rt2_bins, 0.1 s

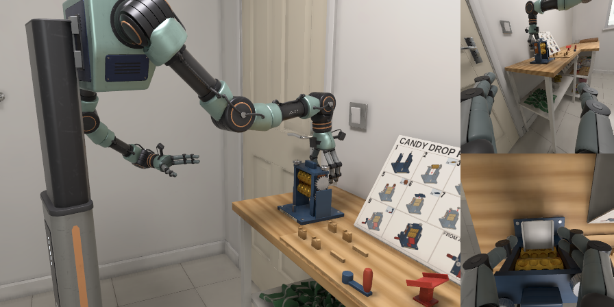R 635 -273 972, 11 -2 -99, -16 -99 0, 66, tips 0 -41 145, 12 40 147, -12 43 147. L 374 226 931, 44 -90 -2, -88 -43 -19, 126, tips 0 75 145, 12 -74 147, -12 -74 147. Base. Camera -280 -1144 1339, 52 82 -23, 84 -54 -2

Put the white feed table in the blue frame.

0 128 128 144 128 128 128 110 128 128 128 128 128 128 128 128 128 128 128 128 128 128 128 0 128 128 128 128 128 128 128 128 128 128 128 128
